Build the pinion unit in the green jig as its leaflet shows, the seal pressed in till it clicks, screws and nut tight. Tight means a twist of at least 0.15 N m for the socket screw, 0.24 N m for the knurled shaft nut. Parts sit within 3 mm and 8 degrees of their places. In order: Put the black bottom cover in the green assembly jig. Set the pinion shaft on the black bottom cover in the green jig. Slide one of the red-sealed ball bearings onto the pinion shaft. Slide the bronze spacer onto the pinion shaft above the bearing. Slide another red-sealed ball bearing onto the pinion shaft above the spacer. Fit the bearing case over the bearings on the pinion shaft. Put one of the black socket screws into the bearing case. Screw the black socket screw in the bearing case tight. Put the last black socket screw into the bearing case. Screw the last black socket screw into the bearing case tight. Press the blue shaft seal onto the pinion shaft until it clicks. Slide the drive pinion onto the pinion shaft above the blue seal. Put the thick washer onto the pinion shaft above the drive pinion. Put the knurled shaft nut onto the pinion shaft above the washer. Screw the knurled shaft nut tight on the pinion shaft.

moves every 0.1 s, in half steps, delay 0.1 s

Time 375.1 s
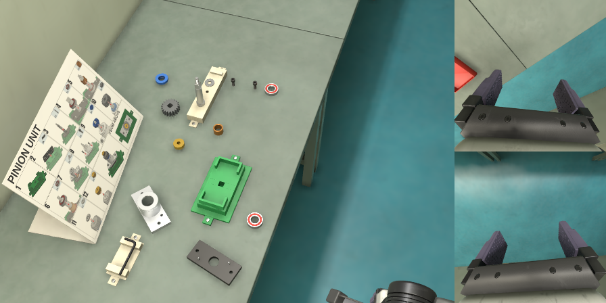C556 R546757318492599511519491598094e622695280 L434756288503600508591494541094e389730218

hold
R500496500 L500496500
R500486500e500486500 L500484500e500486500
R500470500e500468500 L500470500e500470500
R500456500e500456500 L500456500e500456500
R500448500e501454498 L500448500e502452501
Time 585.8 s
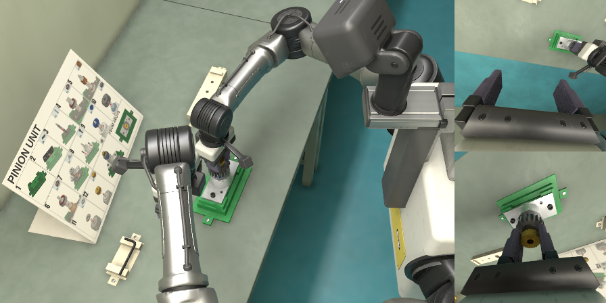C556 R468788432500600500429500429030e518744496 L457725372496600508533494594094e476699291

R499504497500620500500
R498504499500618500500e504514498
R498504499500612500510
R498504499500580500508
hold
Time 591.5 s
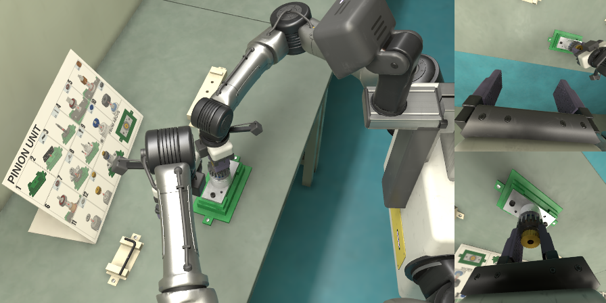C556 R469788432500600500522500403031e517740498 L457725372496600508533494594094e476699291

R498502499500616500500
R498502499500616500500
R498502499500616500500
R498502499502614501500e502512497
R498500499502616501500
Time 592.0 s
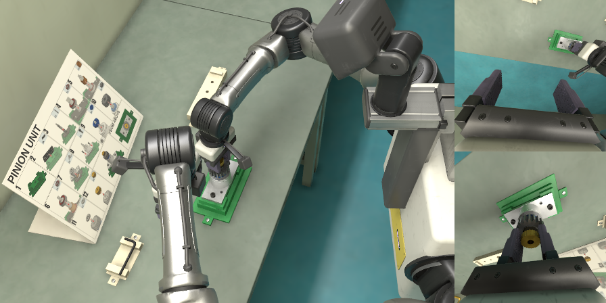C556 R468788431500600500428500431031e518744497 L457725372496600508533494594094e476699291

R498500499500616500500
R498500499500616500500
R497500501500608500510
R497500501500578500507e501506498
hold
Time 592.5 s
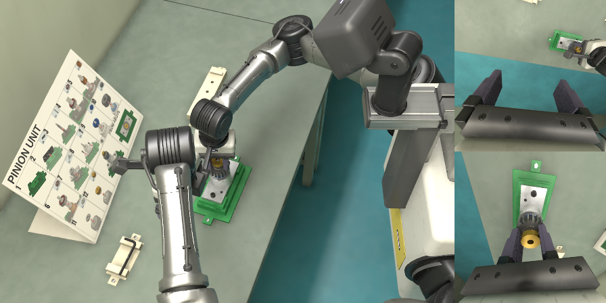C556 R468788431500600500401500517031e518748495 L457725372496600508533494594094e476699291

R500500500500470500500
R502500501500416500500
R503500499500390500500
R502500501500384500500
R502500501500384500500e497480505
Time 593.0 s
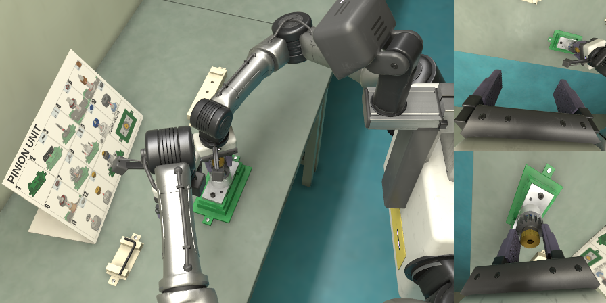C556 R468788431500600500412500453038e518745496 L457725372496600508533494594094e476699291

R502500501500384500500
R502500501500384500500
R502502501500386500500
R499500502500386500500
R499500502500384500500
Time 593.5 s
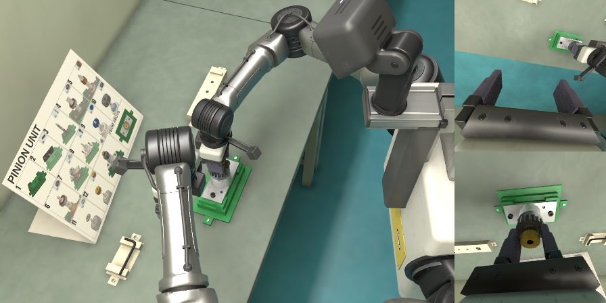C556 R468788432500600500495500400038e517741497 L457725372496600508533494594094e476699291

R499500502500384500500e497480505
R501498503500384500500
R498498503500386500500
R499500502500386500500
R498502499500386500500
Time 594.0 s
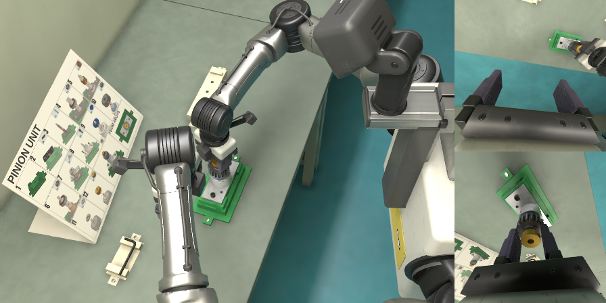C556 R468788432500600500583500444038e517738498 L457725372496600508533494594094e476699291

R498500499500384500500
R497498501500384500500
R499500502500384500500e494482501
R500500500500386500500
R498498499500384500500
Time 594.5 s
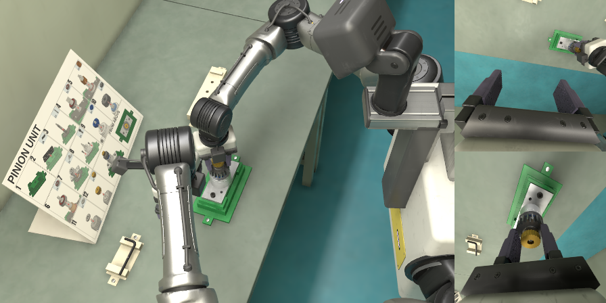C556 R468788432500600500590500543038e516734498 L457725372496600508533494594094e476699291

R498500499500384500500
R498502499500384500500
R499500497500386500500
R499498497500384500500e494484498
R499500497500384500500
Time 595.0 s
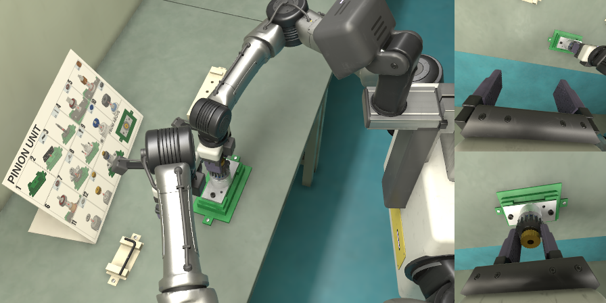C556 R468788432500600500510500600038e514732498 L457725372496600508533494594094e476699291

R500500500500390500462
R501500498500424500500
R500498500500460500500
R500500500500484500500
hold
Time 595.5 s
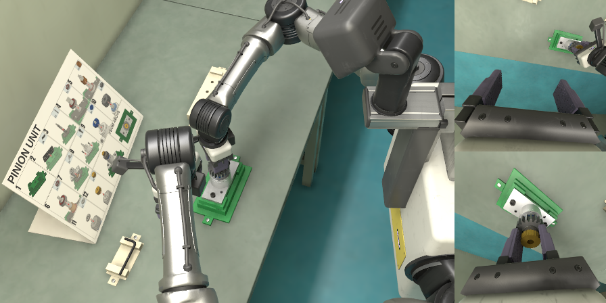C556 R467788432500600500453500588031e514730498 L457725372496600508533494594094e476699291

hold
hold
hold
R500500500500546500500
R499500502500592500500
R499500502500614500500e503506502
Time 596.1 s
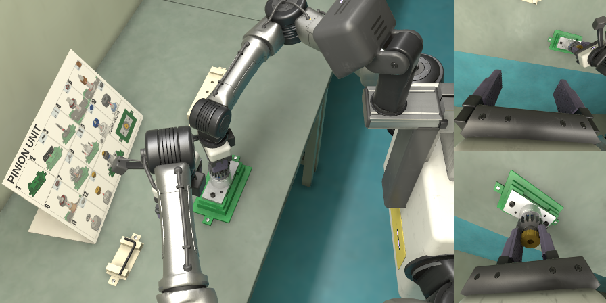C556 R468788432500600500482500598031e514732498 L457725372496600508533494594094e476699291

R499500502500616500500
R502500501500616500500
R502500501500616500500
R502500501500616500500
R500500500500616500500e501508498
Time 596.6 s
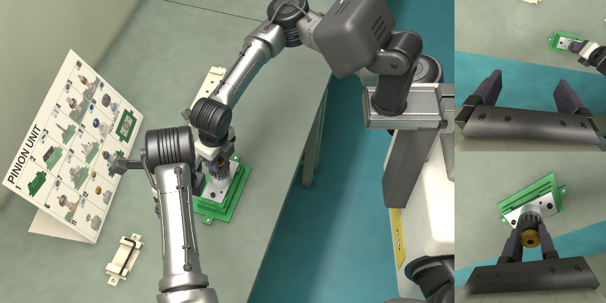C556 R468788432500600500575500566031e516734498 L457725372496600508533494594094e476699291

R500500500500616500500
R501500498500616500500
R501500498500614500500
R501500498500614500500
R501500498500616500500e503508499
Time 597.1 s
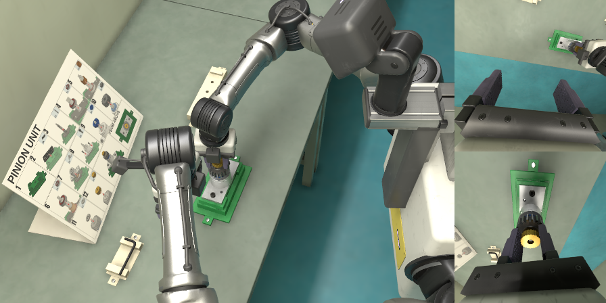C556 R468788432500600500595500470031e516737498 L457725372496600508533494594094e476699291

R501500498500616500500
R501500498500616500500
R501500498499616502500
R501500498499614502500e503510499
R498500499500614500500
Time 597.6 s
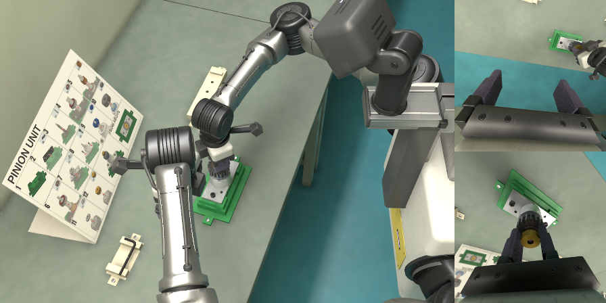C556 R469788432500600500523500403031e517740498 L457725372496600508533494594094e476699291

R498500499498616499500
R498500499500616500500
R499500497500616500500
R498500499500616500500e502512497
R498500499500616500500
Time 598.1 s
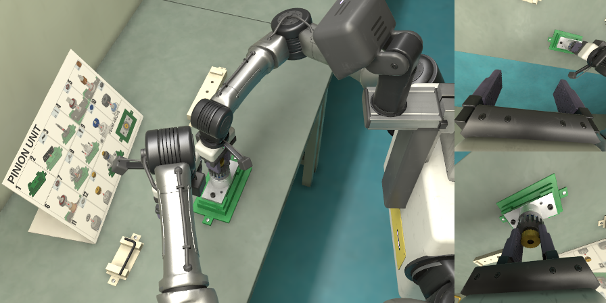C556 R468788432500600500428500431031e518744497 L457725372496600508533494594094e476699291

R498500499500616500500
R498500499502616501500
R498500499500610500510e502512497
R497500501500576500507
hold
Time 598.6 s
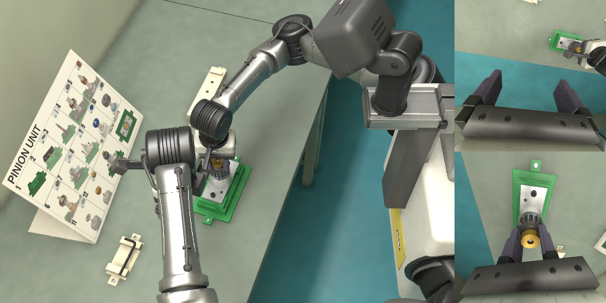C556 R468788431500600500401500517033e518747495 L457725372496600508533494594094e476700291

R500500500500470500500
R503500499500418500500
R503500499500390500500
R502500501500384500500
R502500501500384500500e498482506
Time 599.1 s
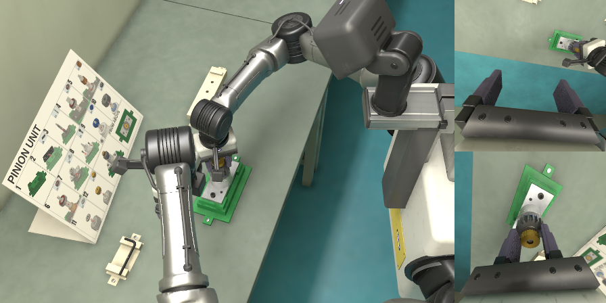C556 R468788431500600500412500453038e518745496 L457725372496600508533494594094e476699291

R502500501500384500500
R501500503500386500500
R501500503498386499500
R500500500498384499500e497480505
R499500502500384500500
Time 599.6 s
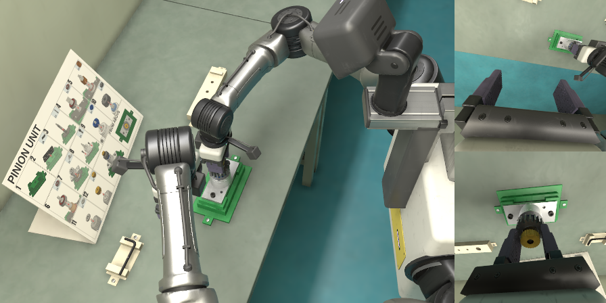C556 R468788432500600500495500400038e517741497 L457725372496600508533494594094e476699291

R499500502502384501500
R501500503500386500500
R499500502500384500500
R499500502500384500500
R497500501500386500500e494484501
